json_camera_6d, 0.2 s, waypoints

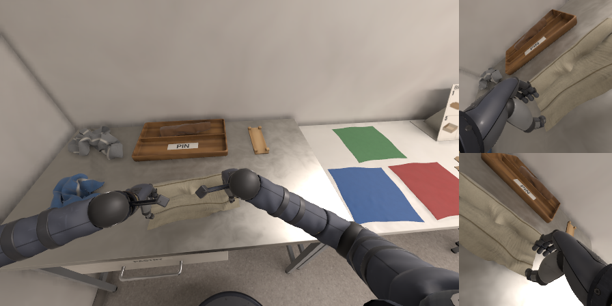R -1 139 625, 1 70 71, -22 -70 68, 43, tips 15 18 124, 21 76 125, 4 76 126, -13 77 122, -27 79 109. L -254 179 588, 0 70 72, 15 71 -69, 44, tips 15 -17 124, 21 -76 126, 4 -76 125, -13 -77 122, -28 -78 109. Base. Head -6 46. Camera 1482, 0 -70 -72
{"right": {"position": [-0.001, 0.139, 0.625], "rotation": [-0.975, 0.165, -0.150, -0.223, -0.695, 0.684], "gripper": 0.043, "thumb": [0.015, 0.018, 0.124], "index": [0.021, 0.076, 0.125], "middle": [0.004, 0.076, 0.126], "ring": [-0.013, 0.077, 0.122], "little": [-0.027, 0.079, 0.109]}, "left": {"position": [-0.254, 0.179, 0.588], "rotation": [0.988, -0.111, 0.106, 0.153, 0.707, -0.691], "gripper": 0.044, "thumb": [0.015, -0.017, 0.124], "index": [0.021, -0.076, 0.126], "middle": [0.004, -0.076, 0.125], "ring": [-0.013, -0.077, 0.122], "little": [-0.028, -0.078, 0.109]}, "base": [0.000, 0.000, 0.000], "head": [-0.099, 0.801]}

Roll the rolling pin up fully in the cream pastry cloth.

{"right": {"position": [-0.002, 0.140, 0.628], "rotation": [-0.975, 0.165, -0.150, -0.223, -0.695, 0.684], "gripper": 0.044, "thumb": [0.015, 0.017, 0.124], "index": [0.022, 0.075, 0.125], "middle": [0.004, 0.076, 0.126], "ring": [-0.013, 0.076, 0.122], "little": [-0.027, 0.079, 0.109]}, "left": {"position": [-0.253, 0.181, 0.592], "rotation": [0.987, -0.117, 0.112, 0.162, 0.706, -0.690], "gripper": 0.043, "thumb": [0.015, -0.017, 0.124], "index": [0.022, -0.076, 0.125], "middle": [0.004, -0.076, 0.125], "ring": [-0.013, -0.077, 0.122], "little": [-0.028, -0.079, 0.109]}, "base": [0.000, 0.000, 0.000], "head": [-0.100, 0.803]}
